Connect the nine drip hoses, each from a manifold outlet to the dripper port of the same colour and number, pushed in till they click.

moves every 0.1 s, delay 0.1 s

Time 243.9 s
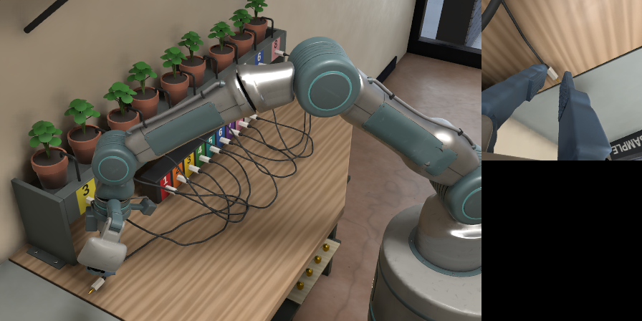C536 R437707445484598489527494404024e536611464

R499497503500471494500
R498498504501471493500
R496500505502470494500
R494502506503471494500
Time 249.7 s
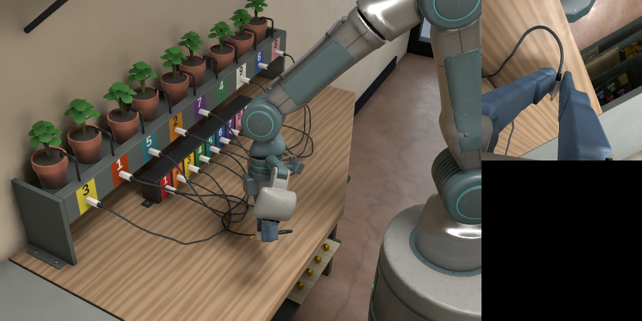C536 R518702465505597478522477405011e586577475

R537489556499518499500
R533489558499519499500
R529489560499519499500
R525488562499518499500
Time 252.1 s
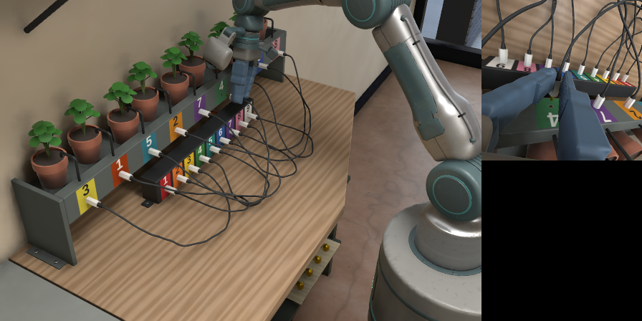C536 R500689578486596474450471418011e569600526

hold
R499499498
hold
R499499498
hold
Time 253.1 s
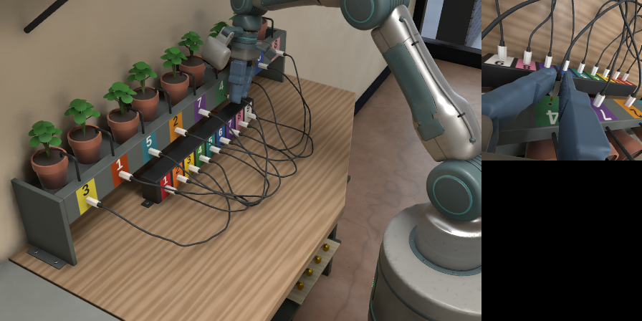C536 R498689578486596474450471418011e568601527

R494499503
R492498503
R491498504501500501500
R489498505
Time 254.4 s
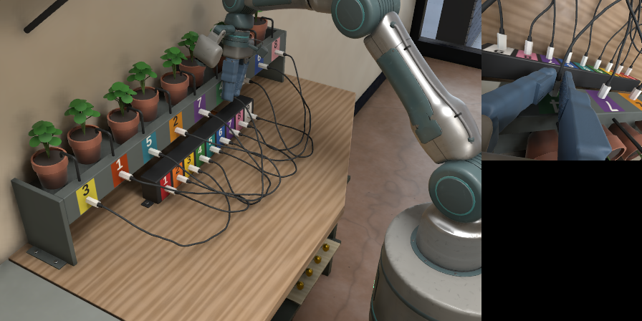C536 R493689581486596474450470418010e564606530

hold
hold
R502498498
hold
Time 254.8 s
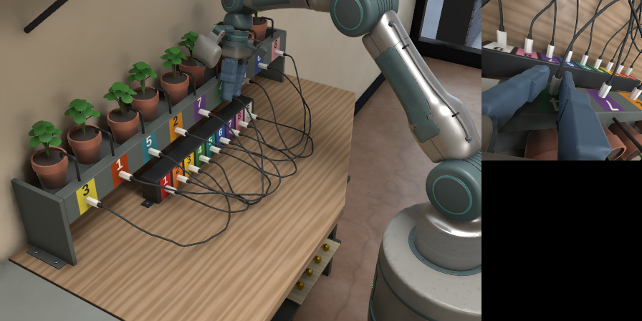C536 R493689581486596474451470418021e564606529

hold
hold
hold
hold
R504491498
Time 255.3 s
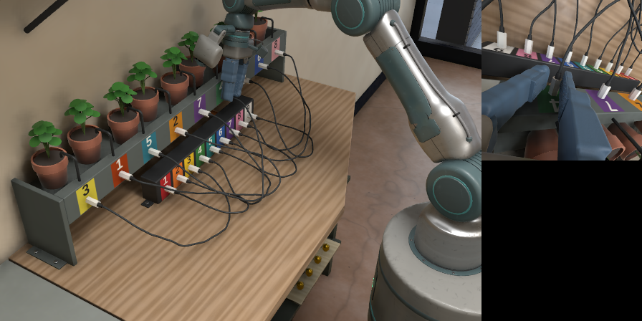C536 R493689581486596474451470418021e565605529

R508484497
R515479494502501500500
R522480489503501500500
R533481481505501501500
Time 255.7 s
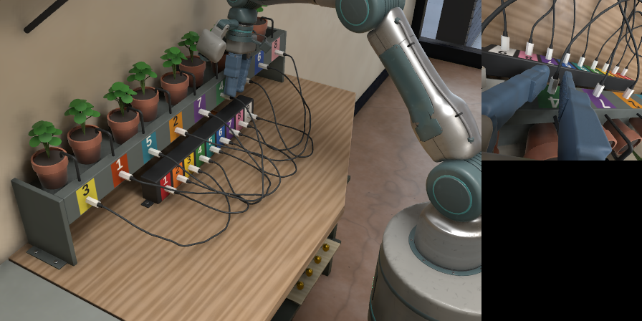C536 R496684580486596475451471418021e567602527

R542483474507501502509
R547486467509501502500
R547489464511502502500
R543490464512502502500
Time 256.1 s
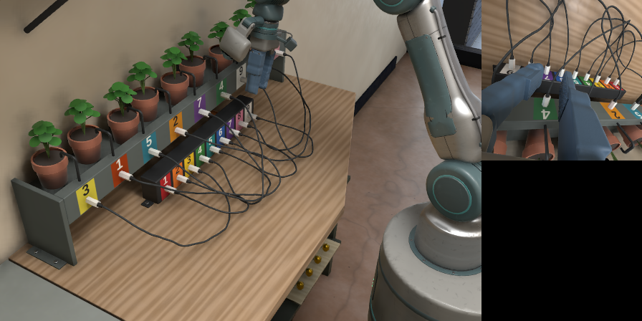C536 R511678571482597484450477416030e582586513

R538489467512501503500
R528487475510501502500
R519488483507501501500
R509492492503500500500
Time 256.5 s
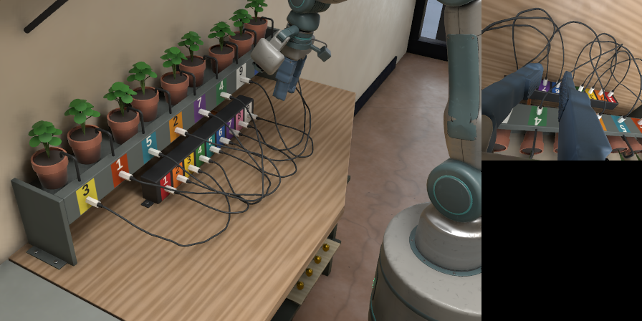C536 R527674558478598501449489415030e599576492

hold
hold
hold
hold
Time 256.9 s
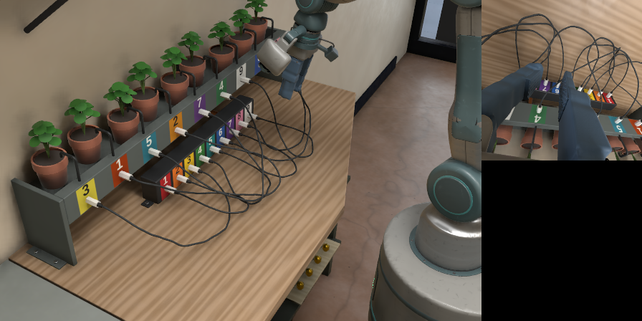C536 R529672557478597503449491414030e602575489

hold
hold
hold
hold
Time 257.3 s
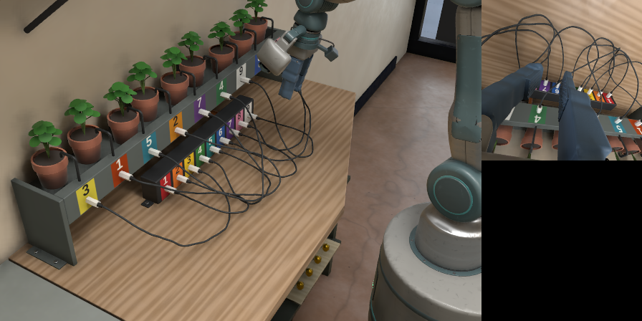C536 R529672557478597503449491414030e602575489

hold
hold
hold
hold
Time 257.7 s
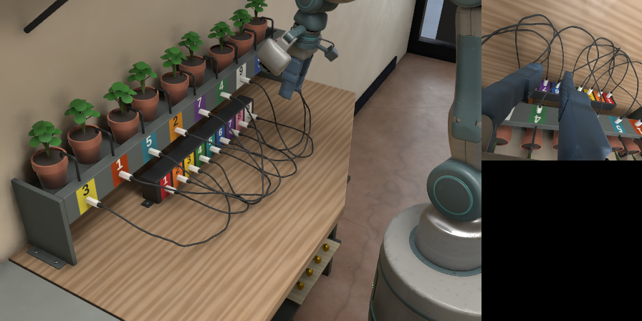C536 R529672557478597503449491414030e602575489

done
